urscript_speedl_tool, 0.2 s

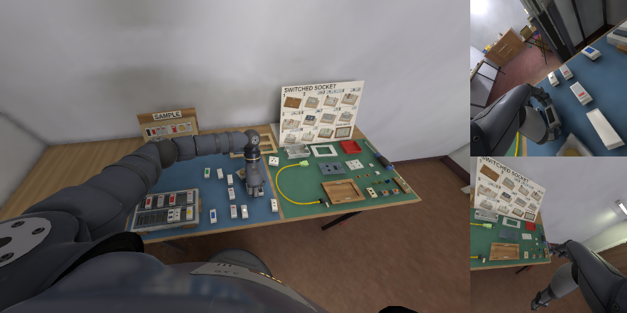R 528 305 122, 0 100 0, 46 0 89, 96, tips 15 -12 123, 21 106 124, 4 106 125, -13 107 122, -28 104 102. L 62 626 301, -1 100 0, -19 0 98, 53, tips 15 -13 124, 24 -81 125, 7 -81 125, -10 -40 66, -22 -39 60. Base. Camera 656, 0 80 60, 100 0 0

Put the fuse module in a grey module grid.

speedl(in_tool([0.000, 0.000, 0.000, 0.00, 0.00, 0.00]), a=5) # right
rq_move(0) # right
set_thumb([0.000, 0.000, 0.000]) # right
set_index([0.000, 0.000, 0.000]) # right
set_middle([0.000, 0.000, 0.000]) # right
set_ring([0.000, 0.000, 0.000]) # right
set_little([0.000, 0.000, 0.000]) # right
speedl(in_tool([-0.002, 0.000, 0.002, 0.00, 0.00, 0.00]), a=5) # left
rq_move(114) # left
set_thumb([0.000, 0.000, 0.000]) # left
set_index([0.000, 0.000, 0.000]) # left
set_middle([0.000, 0.000, 0.000]) # left
set_ring([0.000, 0.000, 0.000]) # left
set_little([0.000, 0.000, 0.000]) # left
set_base([0.000, 0.000, 0.00])
